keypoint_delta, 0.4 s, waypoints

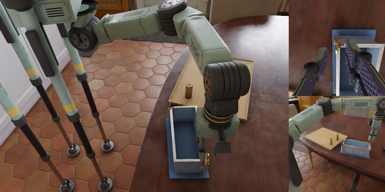R 135 533 330, 1 100 0, -100 1 3, 28. Base. Camera 1431, -5 69 72, 100 7 0

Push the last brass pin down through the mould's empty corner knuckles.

R482436523
